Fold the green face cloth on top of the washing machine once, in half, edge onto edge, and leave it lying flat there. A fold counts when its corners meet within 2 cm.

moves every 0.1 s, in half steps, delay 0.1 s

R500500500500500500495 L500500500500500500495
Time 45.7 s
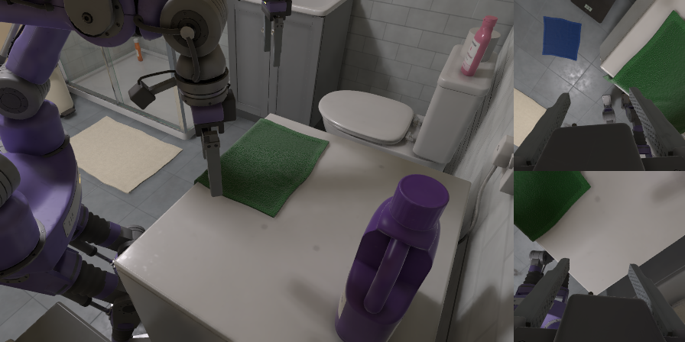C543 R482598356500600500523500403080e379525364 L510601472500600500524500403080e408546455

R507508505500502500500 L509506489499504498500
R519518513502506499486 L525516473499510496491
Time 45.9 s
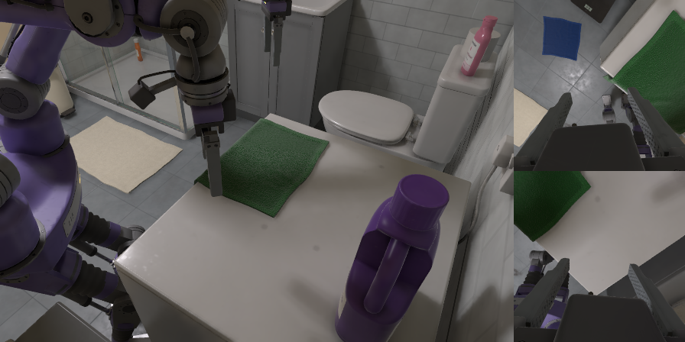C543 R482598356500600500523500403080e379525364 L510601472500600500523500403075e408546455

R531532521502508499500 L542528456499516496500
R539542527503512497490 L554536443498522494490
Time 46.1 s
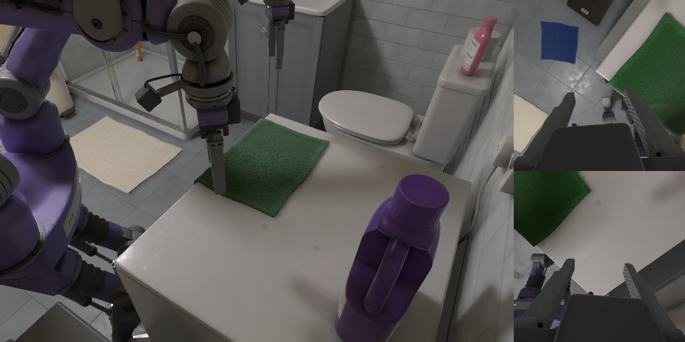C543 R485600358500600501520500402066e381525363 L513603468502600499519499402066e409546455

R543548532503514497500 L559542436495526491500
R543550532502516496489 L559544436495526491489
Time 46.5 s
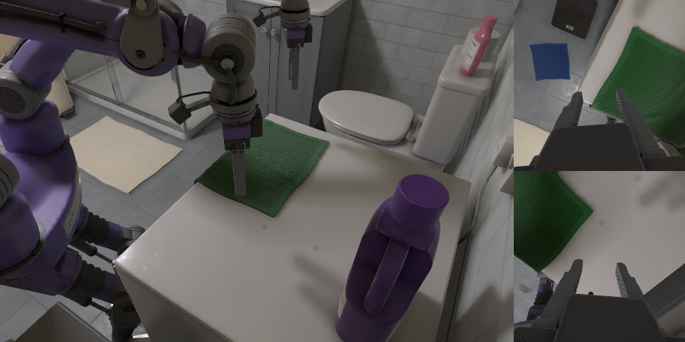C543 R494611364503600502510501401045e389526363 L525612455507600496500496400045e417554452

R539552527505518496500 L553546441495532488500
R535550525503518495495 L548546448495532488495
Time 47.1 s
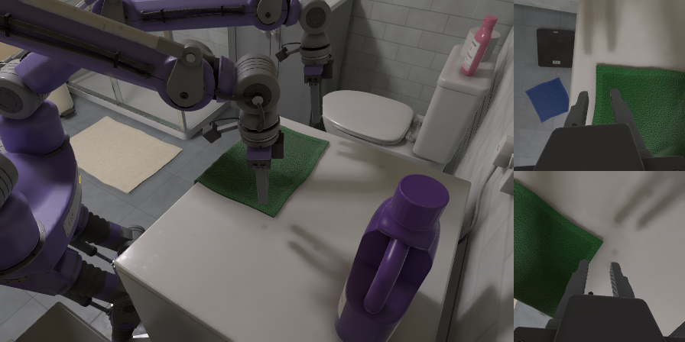C543 R504626372507600504492504400029e402530364 L539626439514598488468493406029e427567447

R515540511505516496500 L522538476495526491500
R512536508502510499500 L517534480496518493500
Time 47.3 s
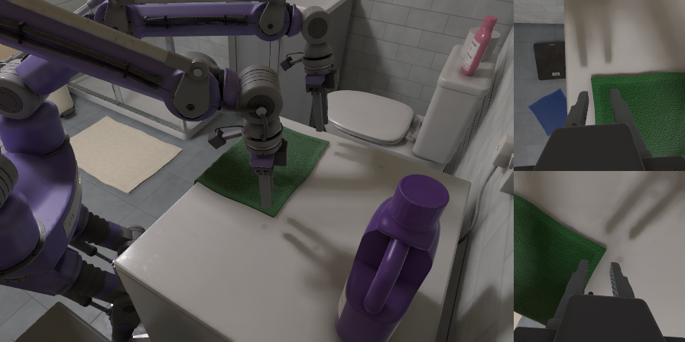C543 R507632373509599505484506401029e405531364 L543632435517597483454493411029e428569447

R510532505499506498500 L512532487499510496500
R505528503 L509528492
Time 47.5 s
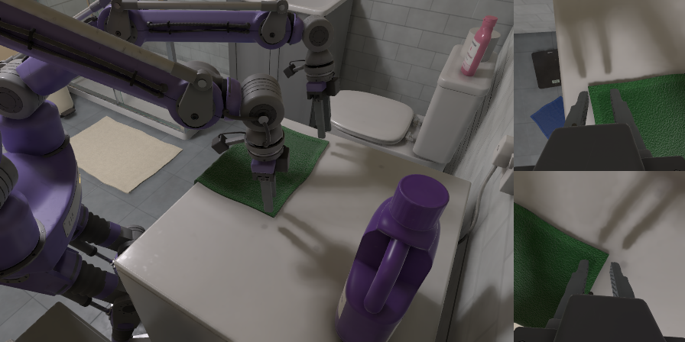C543 R508636374509599505481507402029e407532365 L545635433519596481449493414029e429571446

R501520502502500499500 L505518496
L502508499
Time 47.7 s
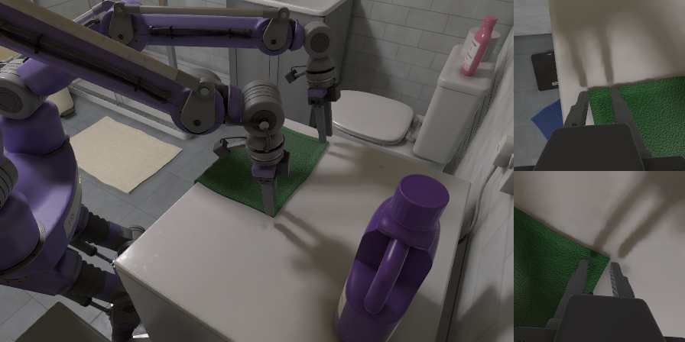C543 R509638374510599505480506402029e409533365 L546638432519596481448493415029e430572446

hold
hold
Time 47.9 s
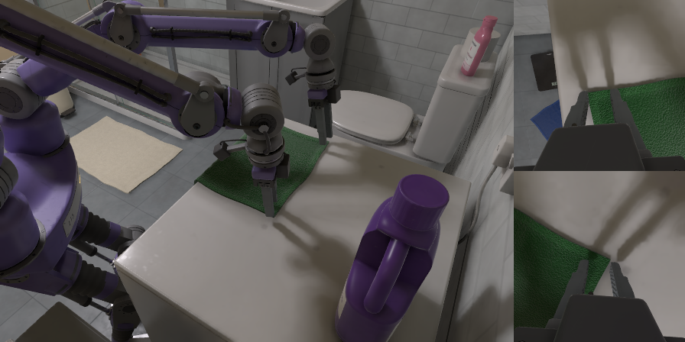C543 R508639374510599505480507402029e409533365 L546639432519596481448493415029e430573446

R500500500
R502504499 L500504503
R502508499498500501500 L501508504
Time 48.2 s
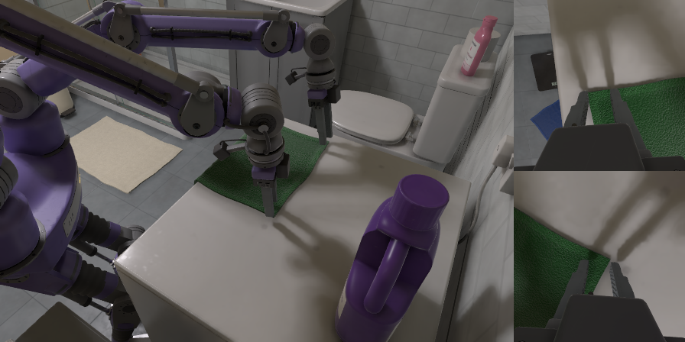C543 R508639374510599505480507402029e409533365 L546639432519596481448493415029e430573446

R502508499 L502508506
R502508499 L503508503
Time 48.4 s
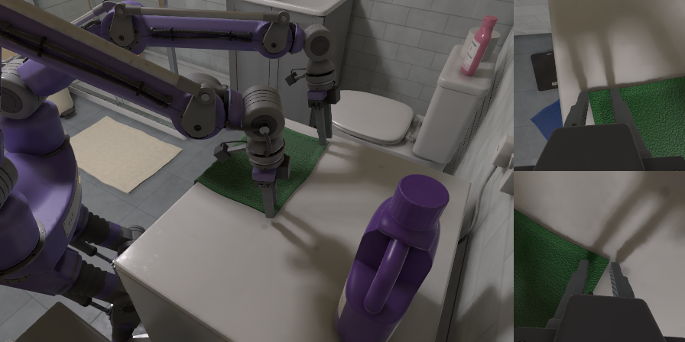C543 R509640374510599505480506402029e410533365 L546640433519596481448493415029e430573446

R500508497500498500500 L501508502
R499510498 L500510500
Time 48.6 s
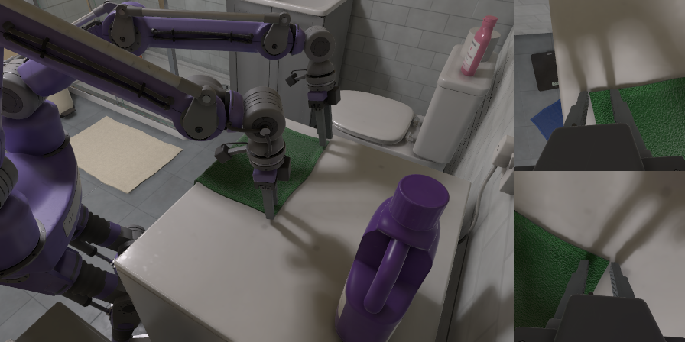C543 R509641374510599505481506402029e411533365 L546640433519596481448493415029e430574446

R500510500 L500508500
R501508502 L500508500
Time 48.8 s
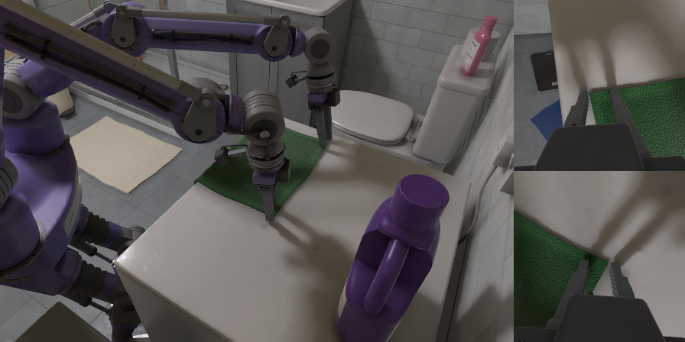C543 R509642374510599505481506402029e411534365 L546642433519596481448493415029e431574446

R500508500 L500508500
R500510500 L500510500
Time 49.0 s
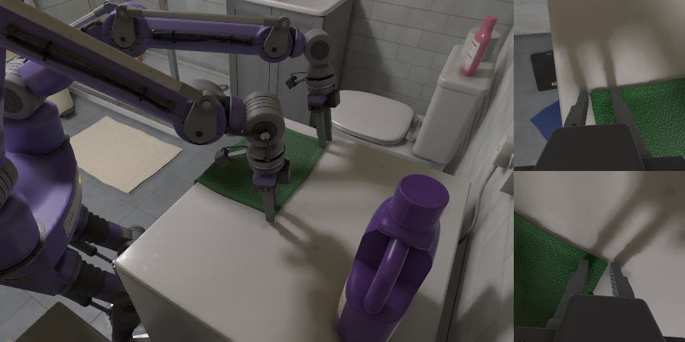C543 R509642374510599505481506402029e412534365 L546642433519596481448493415029e431574446

R500500500 L500500500
hold
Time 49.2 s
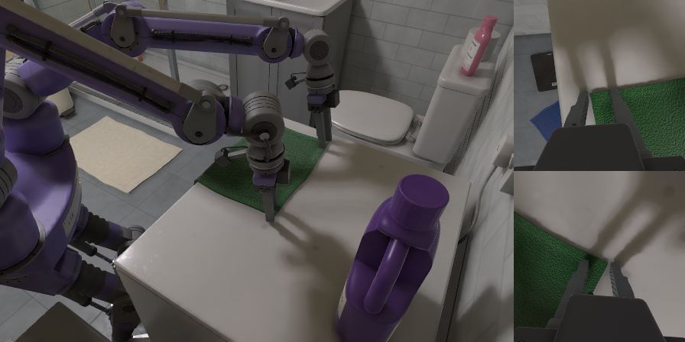C543 R509642374510599505481506402029e412534365 L546642433519596481448493415029e431574446

hold
hold
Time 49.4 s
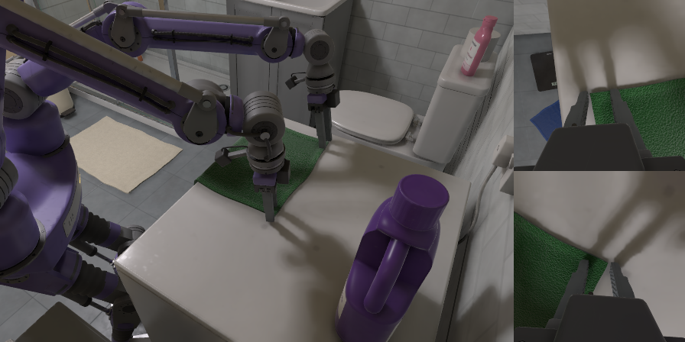C543 R509642374510599505481506402029e411534365 L546642433519596481448493415029e430574446

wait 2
R500504500 L500504500
R500506500500500500495 L500506500500500500495
R501506502 L499506498
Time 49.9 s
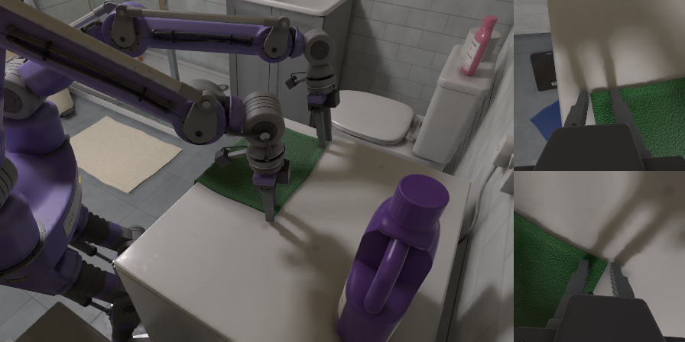C543 R509642374510599505481507402029e412534365 L546642433519596481448493415029e430574446

R501506504500500500490 L499506496500500500494
R502506506 L499506496
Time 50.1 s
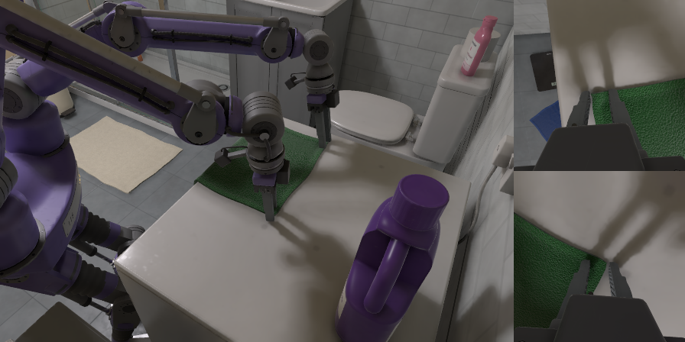C543 R509642374510599505481507402025e412534365 L546642433519596481448493415024e430573446

R502506506498500501496 L500506497500500500496
R502506506 L499506496
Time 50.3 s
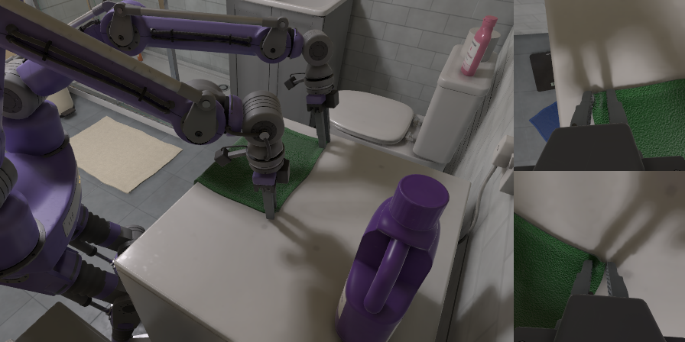C543 R509643374510599505481507402019e412534365 L545642433519596481448493415018e430573446

R502506506500500500495 L499506496500500500495
R502506506 L500506494
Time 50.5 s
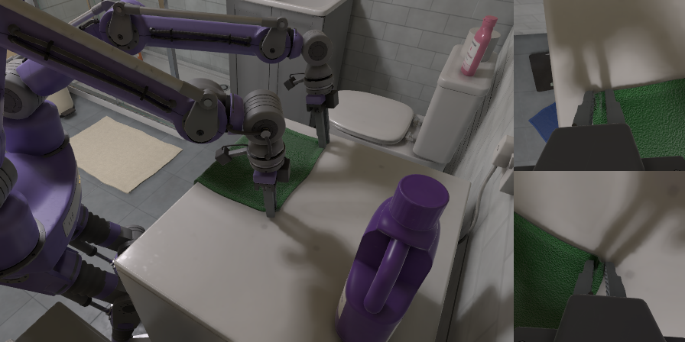C543 R509642375510599505481506402015e412534365 L545642432519596480448493415015e430572446

R503508503500500500495 L499506496500500500495
R502508506500500500495 L499506496500500500495
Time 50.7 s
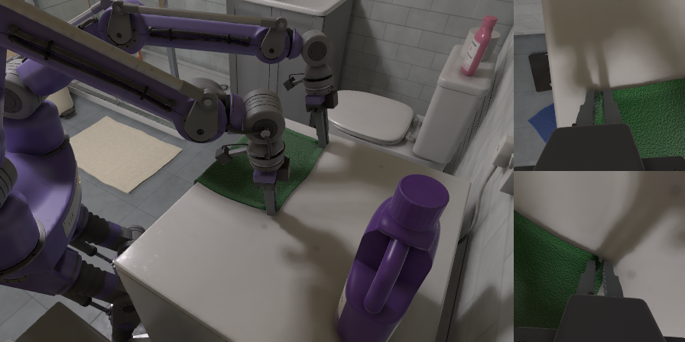C543 R509642376510599505481507402010e412534365 L545642432519596480448493415010e430572446

R503508503 L500508497
R503508503
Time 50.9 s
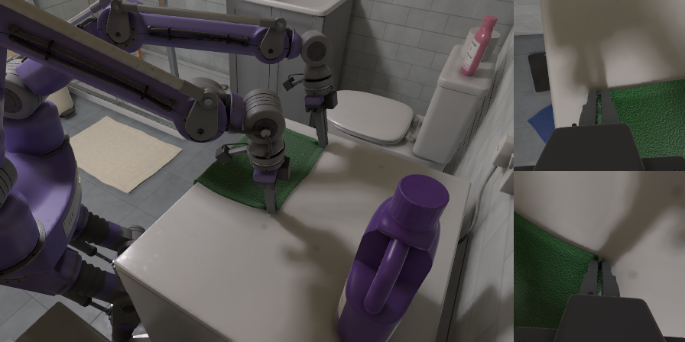C543 R509642376510599505481507402004e412534365 L544642431519596480449492415004e429571446

L500508497501500502500
R503508503500500500490 L502508499501500502490
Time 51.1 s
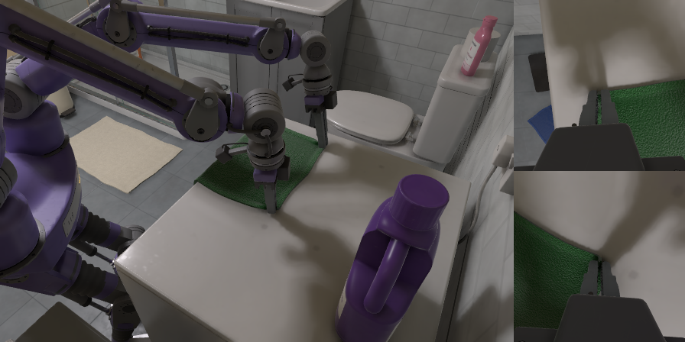C543 R509642376510599505481507402004e412534365 L544642431519596480449493415004e429571446

hold
hold
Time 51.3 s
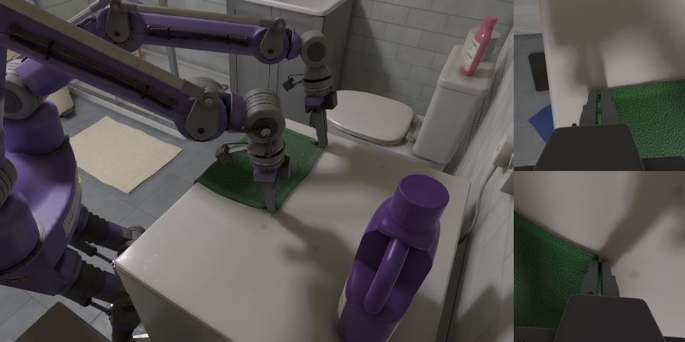C543 R509642377510599505481507402004e412534366 L544642431519596481449493414004e429571446

R503494500499500498500 L502494499499500498500
R504478499496500495500 L502478499496500495500
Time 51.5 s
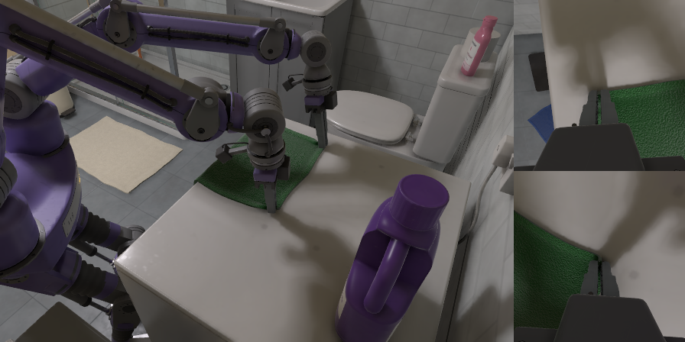C543 R509642377510599505481507402004e412534366 L544642431519596481449493414004e429571446

R504448499491500487500 L498450501491500484500
R502422499486500475500 L495424504486500475500
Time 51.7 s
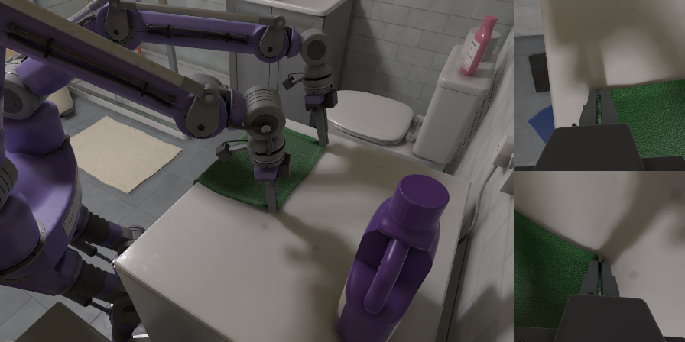C543 R510640377511599504482506402004e410533366 L544640431520596479449492415004e428569446

R499412498484500472500 L493410504484500472500
R503412497482500470500 L496412501484500472500
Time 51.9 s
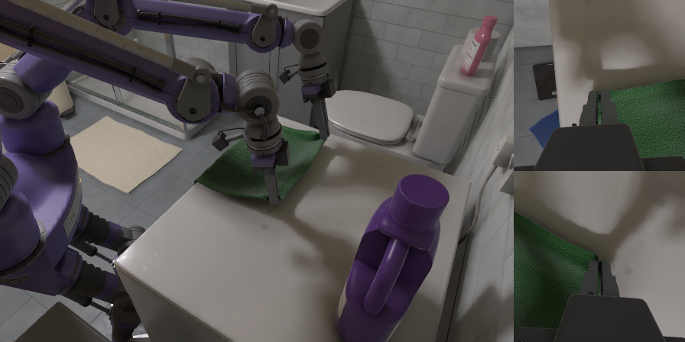C543 R510632376519598499482502402004e404531365 L544632431529592475448493415004e423561447

R506414498482500470500 L500416500484500472500
R504416499484500472500 L500416500482500470500
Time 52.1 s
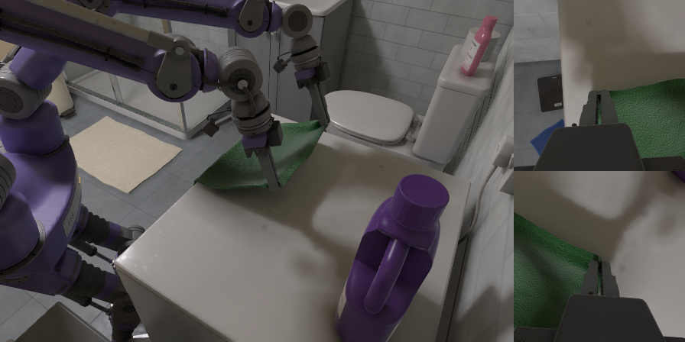C543 R510623376530595493482498402004e396528365 L543623431538587469447493415004e417553449

R500416500484500472500 L497414500482500470500
R500418500484500472500 L498418501484500472500
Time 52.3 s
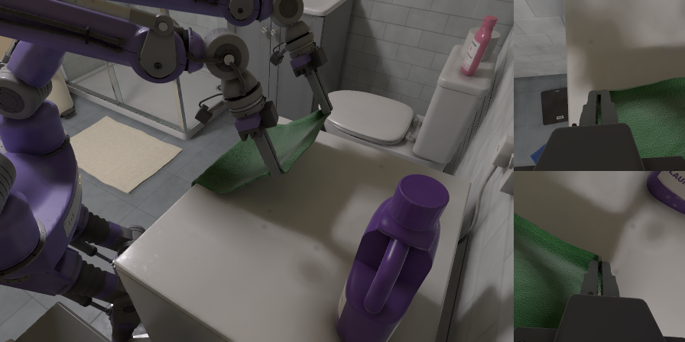C543 R511614376539591487481494402004e389526364 L544614431547581464447494416004e411548450

R500430500486500475500 L500430500485500476500
R500444500489500481500 L502444499489500481500
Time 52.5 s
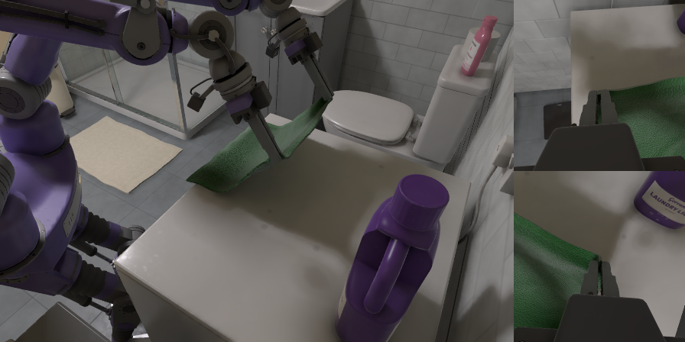C543 R510604376548585482481490402004e383526362 L543604431555573459446494416004e406544451

R500454500494500490500 L500454500
R500460500 L500462500
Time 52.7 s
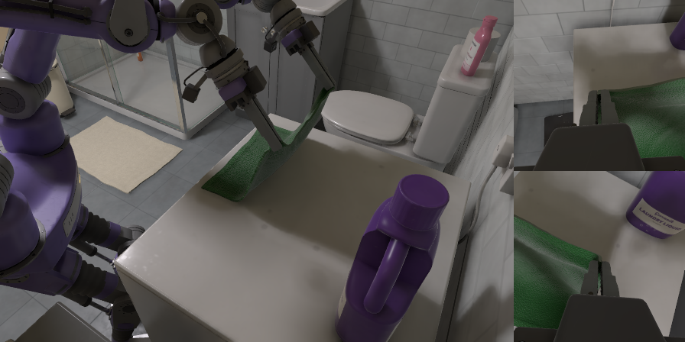C543 R510598376555581478480487403004e379525361 L543598431560567456446494416004e403541451

R500476500 L500478500
hold
